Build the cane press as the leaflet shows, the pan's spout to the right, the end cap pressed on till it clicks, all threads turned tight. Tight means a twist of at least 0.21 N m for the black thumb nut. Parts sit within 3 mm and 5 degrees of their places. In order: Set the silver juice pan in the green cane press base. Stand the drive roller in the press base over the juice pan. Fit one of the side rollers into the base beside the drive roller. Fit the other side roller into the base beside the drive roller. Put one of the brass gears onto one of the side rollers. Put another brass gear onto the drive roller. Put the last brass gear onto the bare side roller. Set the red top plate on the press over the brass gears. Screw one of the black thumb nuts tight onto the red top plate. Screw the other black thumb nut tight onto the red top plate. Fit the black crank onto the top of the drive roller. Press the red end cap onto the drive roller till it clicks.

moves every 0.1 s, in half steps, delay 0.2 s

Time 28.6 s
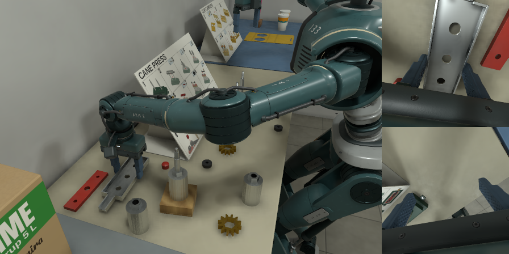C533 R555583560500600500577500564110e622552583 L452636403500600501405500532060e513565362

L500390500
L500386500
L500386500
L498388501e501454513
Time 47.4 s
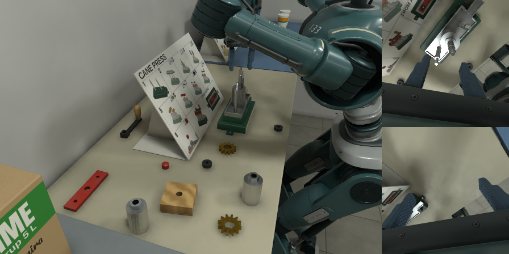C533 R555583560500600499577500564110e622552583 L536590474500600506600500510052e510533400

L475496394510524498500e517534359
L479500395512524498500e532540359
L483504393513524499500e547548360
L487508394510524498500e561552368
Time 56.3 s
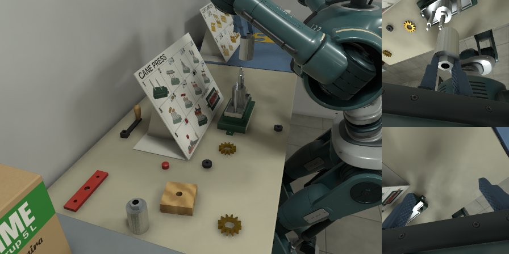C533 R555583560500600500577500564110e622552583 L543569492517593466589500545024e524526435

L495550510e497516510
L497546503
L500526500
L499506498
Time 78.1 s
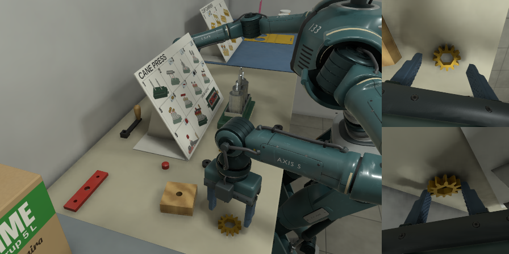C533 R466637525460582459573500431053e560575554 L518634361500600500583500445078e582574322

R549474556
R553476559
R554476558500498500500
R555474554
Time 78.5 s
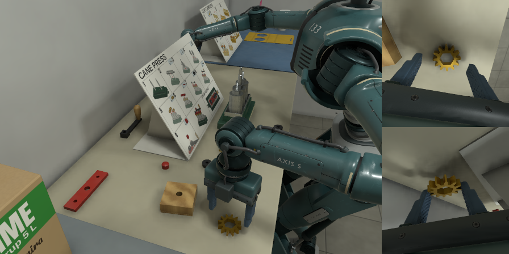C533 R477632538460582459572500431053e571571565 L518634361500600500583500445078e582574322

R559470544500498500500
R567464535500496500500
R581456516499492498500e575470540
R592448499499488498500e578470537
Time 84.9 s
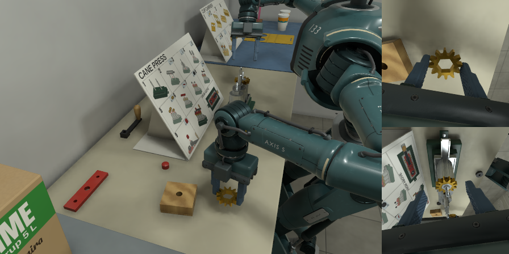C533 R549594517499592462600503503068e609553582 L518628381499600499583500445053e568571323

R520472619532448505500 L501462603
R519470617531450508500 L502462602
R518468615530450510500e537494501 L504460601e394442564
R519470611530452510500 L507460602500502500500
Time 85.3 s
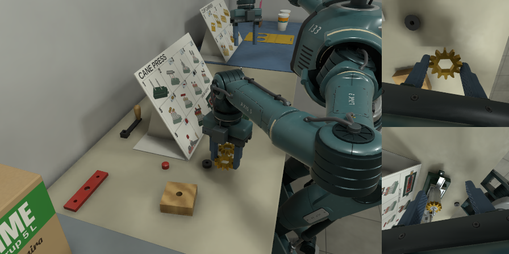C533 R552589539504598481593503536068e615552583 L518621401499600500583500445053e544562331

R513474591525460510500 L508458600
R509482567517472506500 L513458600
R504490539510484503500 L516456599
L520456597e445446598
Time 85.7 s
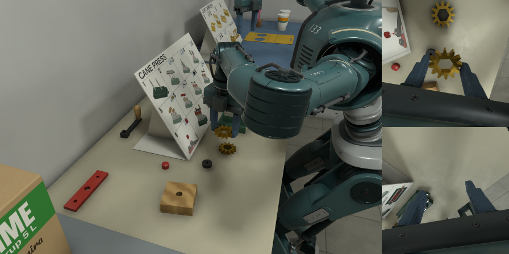C533 R555583559500600499578501563068e622552583 L520610426499600500583500444053e524549349

L522454597e458444602
L524454596
L527454594
L531454593
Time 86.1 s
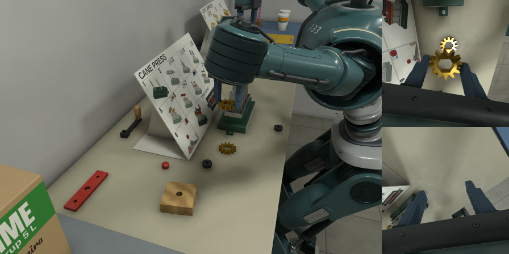C533 R555582560500600500577500564068e622553583 L525600447499600500583500444053e514537370

L533452592e494462603
L533452592e504460599
L534452594500502500500e512462598
L532458590e515472595
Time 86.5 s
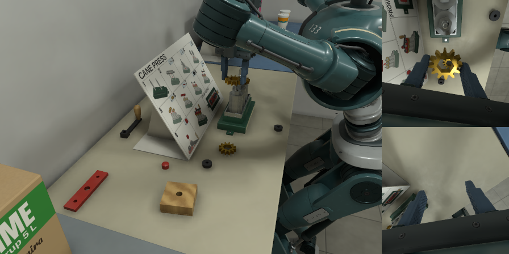C533 R555582560500600500577500564068e622552583 L531591465499600500583500444053e512529393

L531486580e513488585
L525520565e507504570
L512558538e496522546
L502580512e488532524
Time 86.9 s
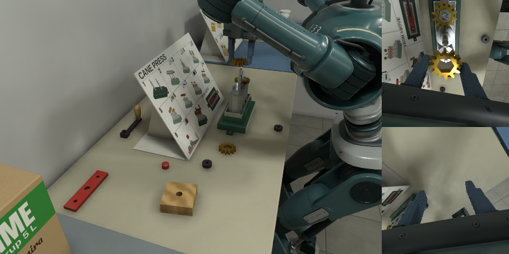C533 R555583560500600500577500564068e622553583 L538588482500600499582500443053e515526412

L501578497e487532511
L501558497e490524508
L500530500e495512504
hold
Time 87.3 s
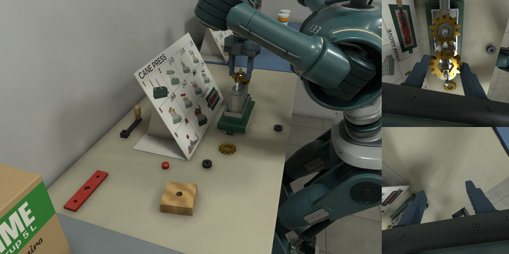C533 R555582560500600500577500564068e622553583 L538605484500600500582500443053e512532416

hold
hold
L500500500506500500500
L502504499511500500500
L503506497511500502500
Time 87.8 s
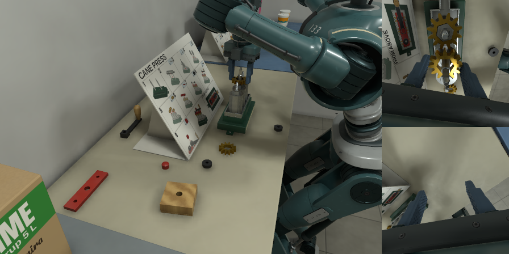C533 R555583560500600500577500564068e622553583 L538605484500600500582501443053e512533415

L504506499511502502500
L502506499
L500506500
L500504504
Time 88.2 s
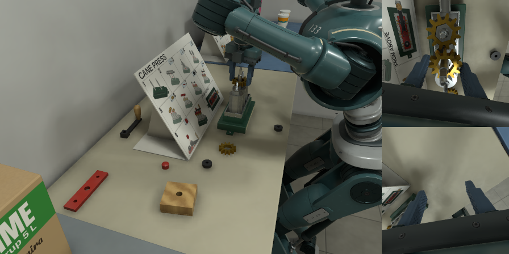C533 R555583560500600500577500564068e622553583 L539606483498600509582507443053e511533412

L498502507
L497500503
L494502502497500499500
L496506500490500497500
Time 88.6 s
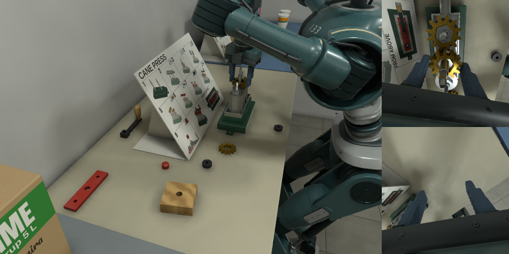C533 R555582560500600500577500564068e622553583 L539607484498600509582506443053e511534412

L501506497485500499500
L502504499489500500500
hold
hold
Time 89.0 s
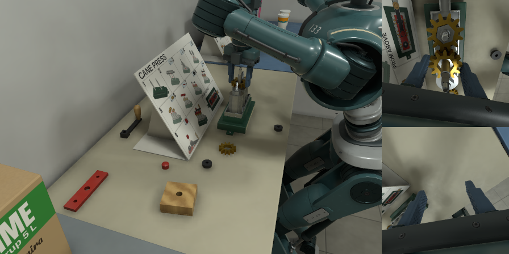C533 R555583560500600500577500564068e622553583 L538608484500600501582501442053e511534416

hold
L500506500
L500514500500500500515
L500512500
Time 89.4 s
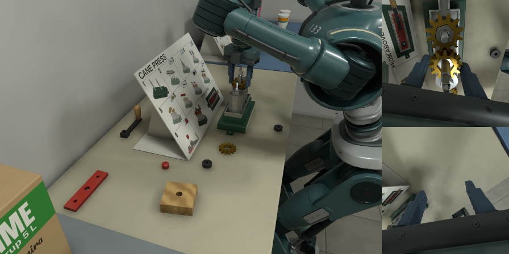C533 R555583560500600500577500564068e622553583 L538609484500600500582500442053e511535416

hold
hold
L500494500
L500468500e506480493
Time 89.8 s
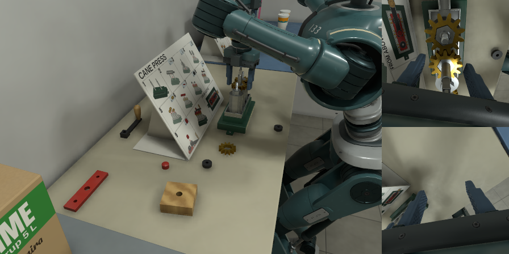C533 R555583560500600500577500564068e622553583 L538610484500600500582500442068e511536416

L499444492500500500510e510468481
L489458459e500478449
L479490422e488498419
L474516403e486508402
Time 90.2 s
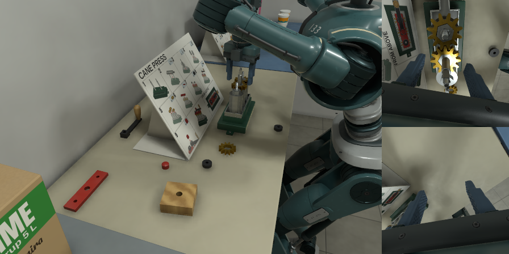C533 R555583560500600500577500564068e622553583 L538602480500600500582501442078e512531411

L472530399e491516398
L474542405e495526403
L477556410e498534411
L478566419
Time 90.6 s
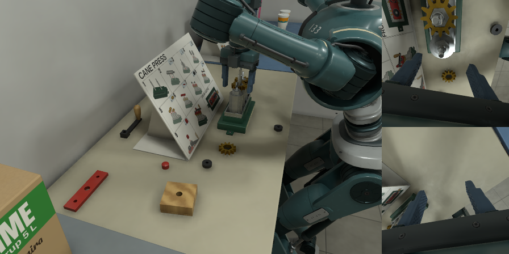C533 R555583560500600500577500564068e622553583 L532607462500600501582501442078e510535389

L480574426
L482576430
L481572434500498500500
L486558446
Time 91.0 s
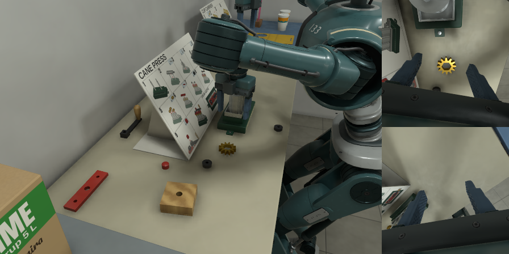C533 R555583560500600500577500564068e622553583 L527624442500600501582500442078e511545373

L489544461e511520466
L494524479
hold
hold
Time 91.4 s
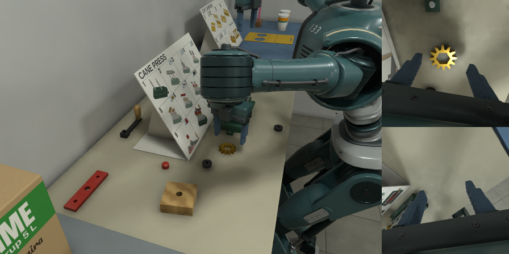C533 R555583560500600500577500564068e622553583 L525633434500600501582500443078e513550365

hold
hold
L495514504
L492530507
L494536507
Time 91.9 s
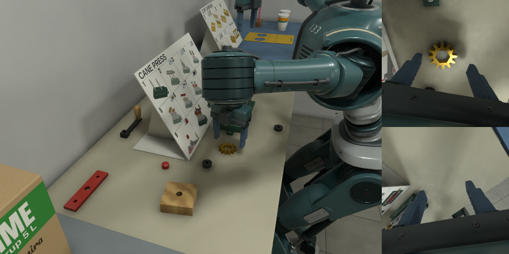C533 R555583560500600500577500564068e622553583 L525634433500600500582500443078e513551365

L499532503
L502520499
hold
hold
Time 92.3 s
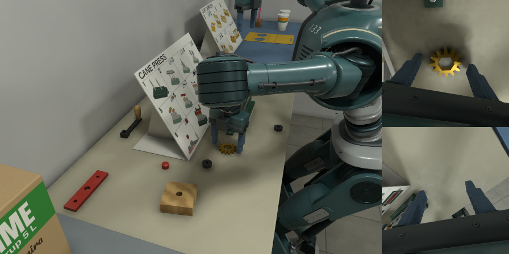C533 R555583560500600500577500564068e622553583 L524641434500600500582500443078e511554368

L498500501500500500464
hold
L500500500
hold
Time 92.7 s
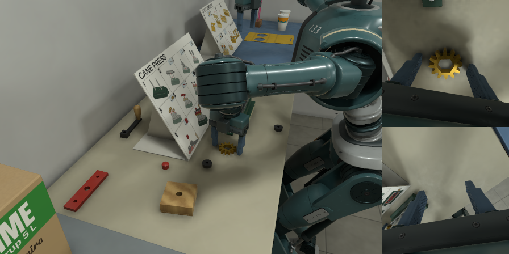C533 R555583560500600500577500564068e622553583 L524641434500600500582500443065e511554368

hold
hold
L500496500
L500480500
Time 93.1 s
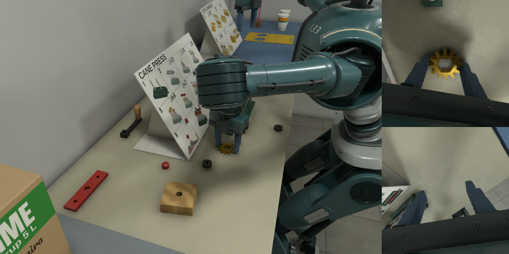C533 R555583560500600500577500564068e622553583 L524641434500600500582500443053e511554368

L500458500
L500434500
L501412502e518452487
L502400510
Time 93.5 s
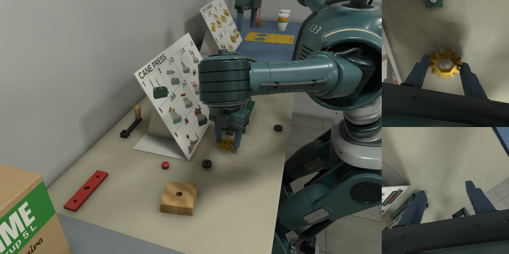C533 R555583560500600500577500564068e622553583 L524633434500600500582500443053e513550365

L507396523498496501500
L512404543497492499500
L516412560499488498500e496444557
L520420574500486500500e495442572
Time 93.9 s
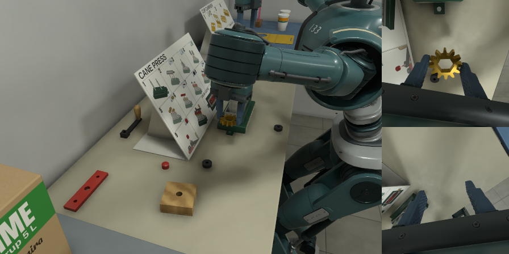C533 R555582560500600500577500564068e622553583 L525611439500600500584500446053e515539367

L522432581501484502500e497448582
L527452593500482500500e497458598
L527474599500480500500e498468606
L525504589502482499500e499484599
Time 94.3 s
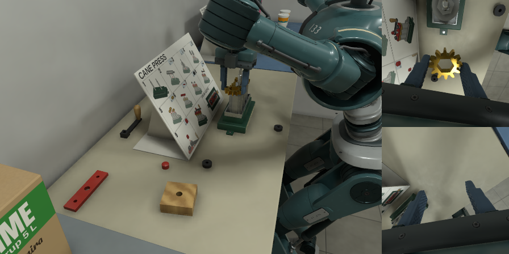C533 R555583560500600500577500564068e622553583 L531596460500600499591500458053e514527386

L521528573502484499500
L511544541
L503546514
L500530500
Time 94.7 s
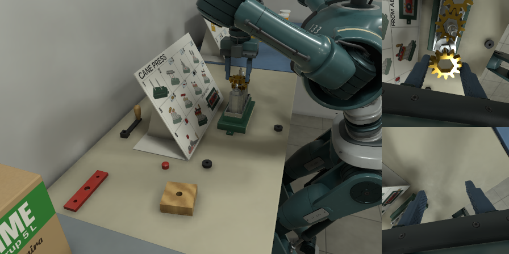C533 R555583560500600500577500564068e622552583 L535602473500600499594500466053e513527403

hold
hold
hold
L499504498504498499500
L499506496509496495500
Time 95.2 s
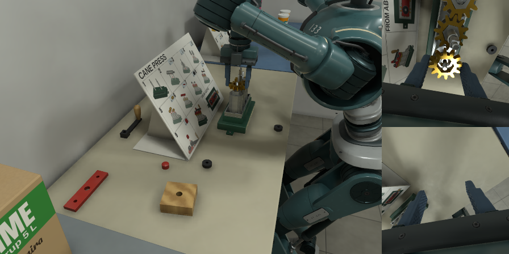C533 R555583560500600500577500564068e622552583 L535605473500600500594500466053e512528404

L499506496510496494500
L499506496510496494500
L502508499
L500508500
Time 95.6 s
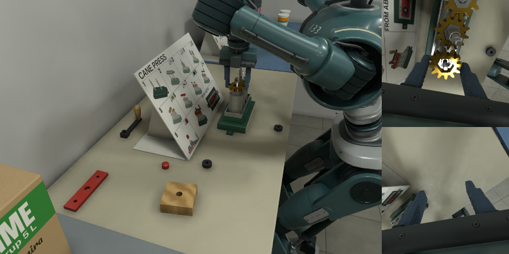C533 R555583560500600500577500564068e622552583 L534606472504600507595498469053e511531399

L501504504
L502502506
L500502506498500501500
L498504505496500501500
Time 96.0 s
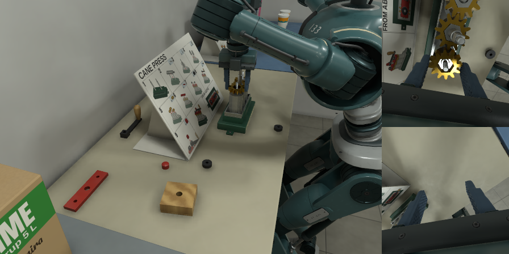C533 R555582560500600500577500564068e622552583 L535607472504600507595498469053e511532400

L499504503491500505500e506488521
L500504500490500508500
L499504498492500507500
hold
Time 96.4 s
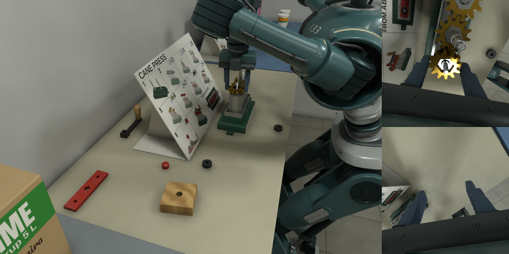C533 R555583560500600500577500564068e622553583 L534608473502600502595499469053e512530404

hold
hold
L500506500
L500514500500500500515
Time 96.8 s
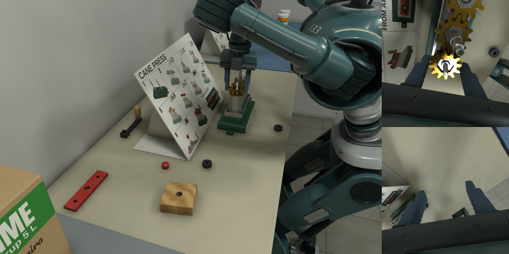C533 R555582560500600500577500564068e622553583 L534608473499600500595501469053e512530405

L500512500
hold
hold
L500494500
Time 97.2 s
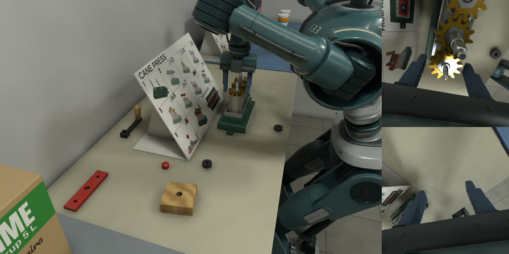C533 R555583560500600500577500564068e622553583 L534610473500600500595501469068e511530405

L500466500
L493442494e512472476
L471458464500496500500
L448492432500492500500
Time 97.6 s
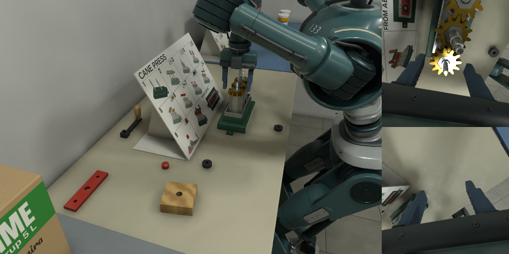C533 R555583560500600500577500564068e622553583 L533602471499600501595501469068e513527403

L435514414499490498500
L432522412499490498500e502526399
L433522414500490500500e512522403
L431520415501490502500
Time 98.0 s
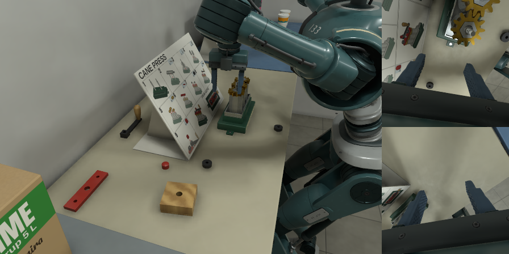C533 R555582560500600500577500564068e622553583 L519605453500600501597500476068e513531383

L430520413498490501500
L430522411498490501500
L430520413500490500500
L433520414500490500500e531528435
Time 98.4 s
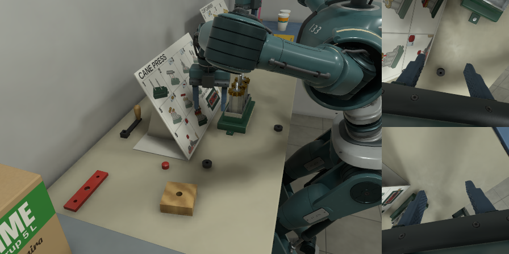C533 R555583560500600500577500564068e622553583 L504610434500600501599500484068e517539363

L431520415498490501500e529526446
L430518413498490501500e527528453
L430518413498490501500e527524458
L430518413501490502500
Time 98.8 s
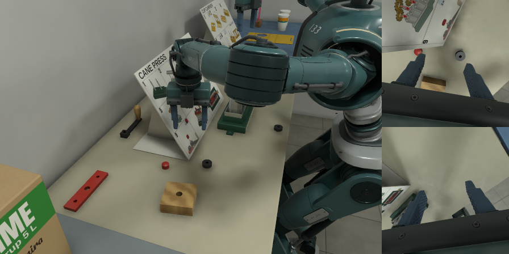C533 R555583560500600500577500564068e622553583 L491613417500600500600500490068e523545350

L431518415501490502500e519532471
L430518413498490501500
L430516411498490501500
L429516414500490500500
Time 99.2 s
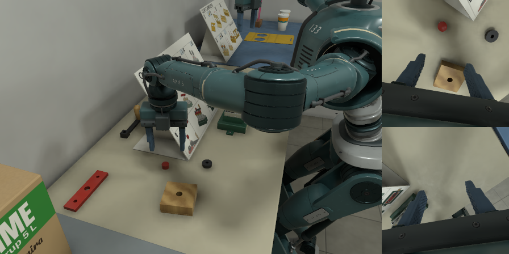C533 R555583560500600500577500564068e622553583 L477618398500600500600500498068e528551344

L431516415500488500500
L433516419499490503500
L445512435499492503500
L461510453
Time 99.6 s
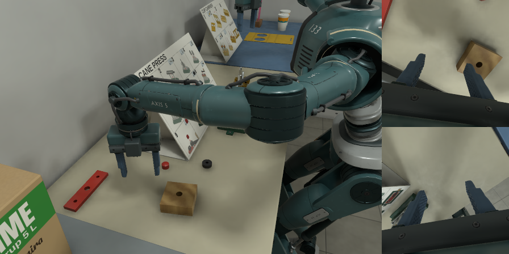C533 R555583560500600500577500564068e622553583 L462621379500600500600500506068e527554344

L477504474500498500500e493494509
hold
hold
L501502502
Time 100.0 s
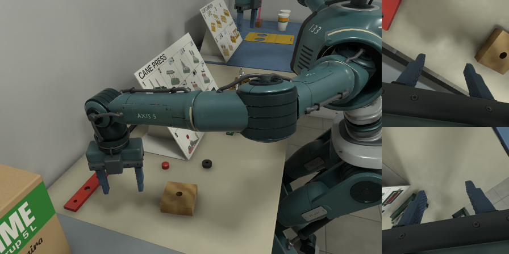C533 R555582560500600500577500564068e622553583 L457622372500600500600500508068e526554346

hold
B498503495
B495509487
B492516477
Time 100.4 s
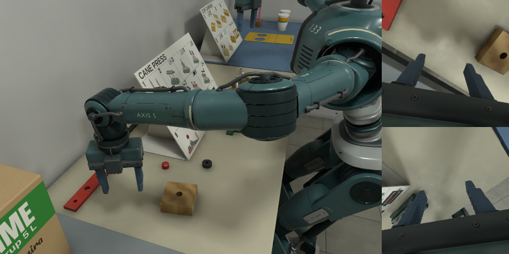C533 R556583560500600500577500564068e623553583 L456622372500600500600500508068e525554346

B489521469
B486526462
B484530456
B483534451
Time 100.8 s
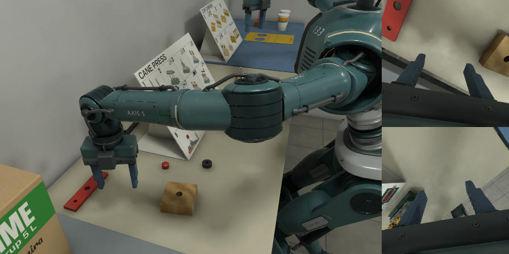C533 R569583554500600500583500555068e636553572 L451622378500600500600500497068e518554344

B483536448
B483536447
B483535447
B483533450
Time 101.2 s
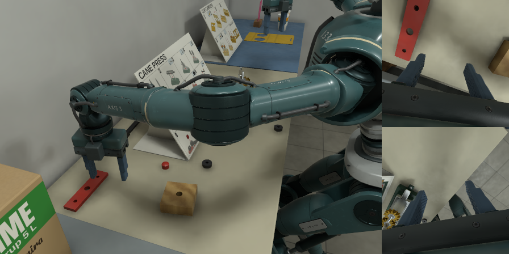C533 R585583544500600500590500543068e656553550 L444622385500600500599500483068e504554343

B485531455
B486527460
B489522467
B491517475
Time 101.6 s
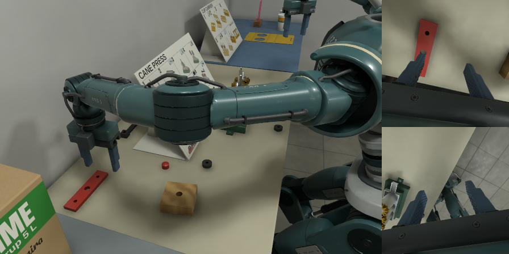C533 R601582530500600500596500529068e671553528 L437623395500600500595500469068e492554344

B494511484
B497505493
hold
hold
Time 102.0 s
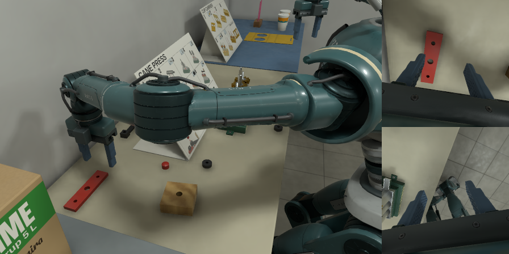C533 R605582526500600500597500525068e676553518 L436622398500600500594500465068e487554345

hold
hold
L486520490500500500494
L469540482
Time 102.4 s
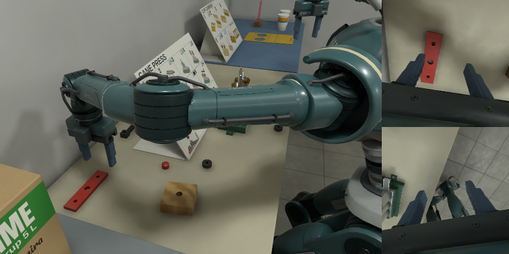C533 R605582526500600500597500525068e676553519 L436622398500600500594500465068e487554345

L461552476
L461552476
L467548481
L477544485
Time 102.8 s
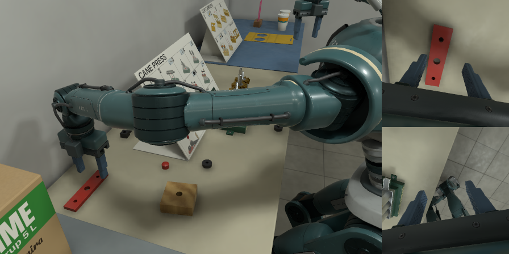C533 R605583526500600500597500525068e676553519 L429632393501600500594499465062e486558349

L488540492
L497534497
L498520501
hold
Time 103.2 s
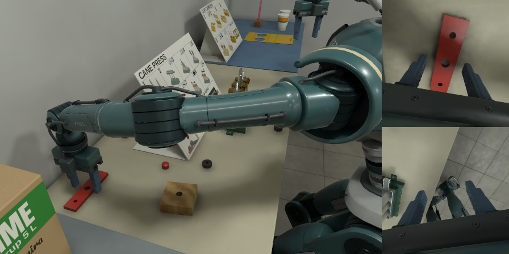C533 R605583526500600500597500525068e676553519 L426642391500600500594499465062e485562352

L500500500
L500500500500500500462
hold
hold
hold
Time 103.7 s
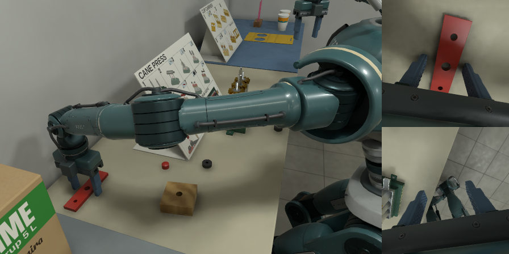C533 R605583526500600500597500525068e676553519 L425642391500600500594500465056e485563352

hold
hold
L500496500
L500480500
